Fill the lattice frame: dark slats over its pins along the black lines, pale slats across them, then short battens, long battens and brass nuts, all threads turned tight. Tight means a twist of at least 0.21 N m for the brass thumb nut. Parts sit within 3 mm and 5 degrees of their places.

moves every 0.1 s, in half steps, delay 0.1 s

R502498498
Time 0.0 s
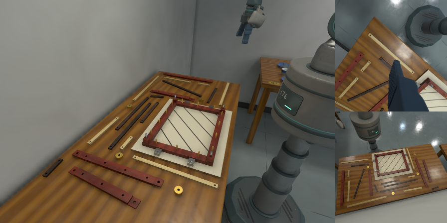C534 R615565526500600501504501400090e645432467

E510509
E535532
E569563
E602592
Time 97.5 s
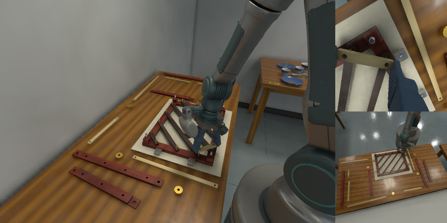C534 R532629375484598493410483461081e564481342

R503512499
R503512499
R503512499
R501510498
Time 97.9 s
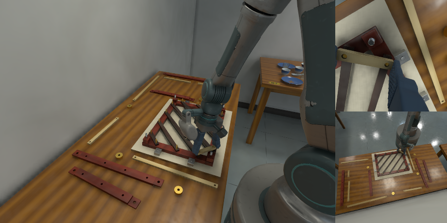C534 R532632375484598493410483461081e562483346

hold
hold
R503498499
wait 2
R501498498500500500510
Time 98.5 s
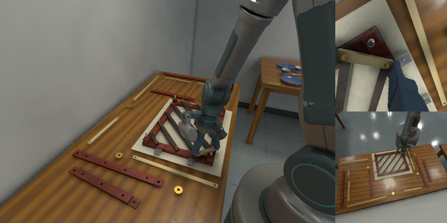C534 R532633375484598493410483461081e562483347

hold
hold
hold
hold
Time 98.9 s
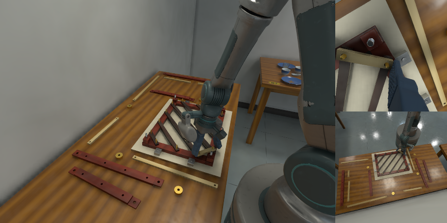C534 R531633375484599493410483461090e561483347

hold
R502498496
hold
R501494498
R501490498
R501478498
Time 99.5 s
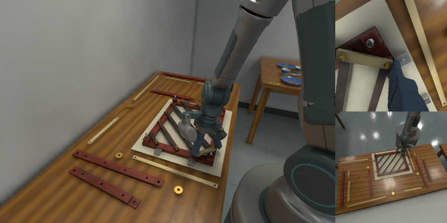C534 R531633375484599493410483461090e562483346

R502466496
R501462498
R503470499
R502482501
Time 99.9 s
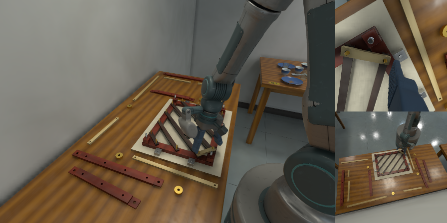C534 R531627375484599493410483461090e565480340

hold
hold
R502498496
hold
hold
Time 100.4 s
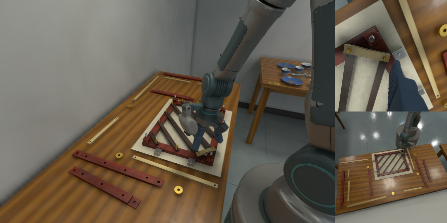C534 R531626375484599493410483461090e566480340

hold
R495494502500500500460
R483488507500504500460
R457478519499510502460
R431472529499516502460
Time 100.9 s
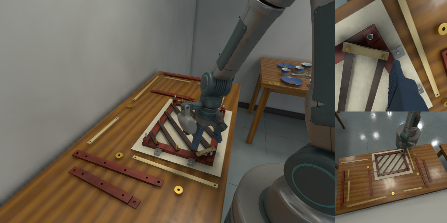C534 R529624376484599493409483463081e565480339

R404476542501520503460
R389486547500524504472
R380494551500526504500
R380496551498528506500
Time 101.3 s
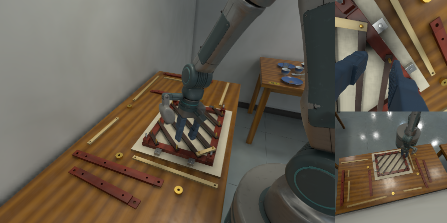C534 R509621385482598496405481476022e556483343

R380496552500528506500
R381496553501528506500
R381496552501526506500
R382498553501526506500
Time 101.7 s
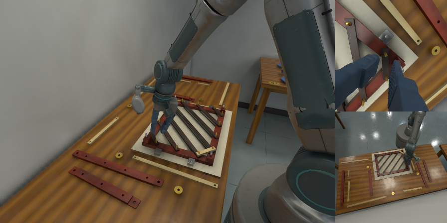C534 R488620394479598498402479493022e547489348

R383498552501526506500
R381498553502528506500
R382498552502528506500
R380504554502526506500
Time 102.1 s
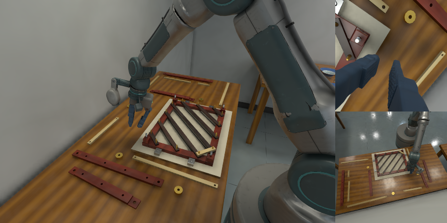C534 R461620406477597503404477513022e531502355

R380520553503526506500
R384540552501526506500
R397556547501524506500
R413562540503520505500
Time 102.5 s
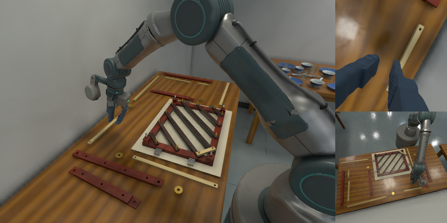C534 R437625417476597507408474530022e517520361

R443548526503514503500
R471528513503508503500
R492506507
hold
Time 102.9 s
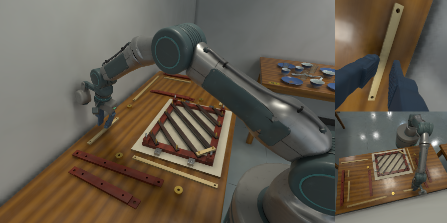C534 R426634422475596511412473538022e511531363

hold
hold
R501498497500500500500
hold
hold
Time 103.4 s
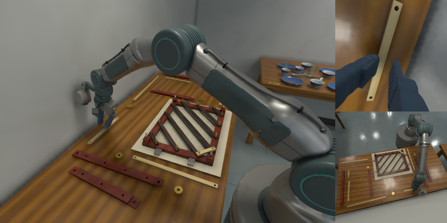C534 R426634422475596511412472538022e511531363

R502504499
R504514499
R503524497
R501528497
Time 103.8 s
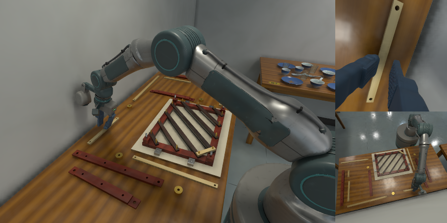C534 R426636422475596511412472538022e511532363

R501526497
R502520499
R504510499
R503506497
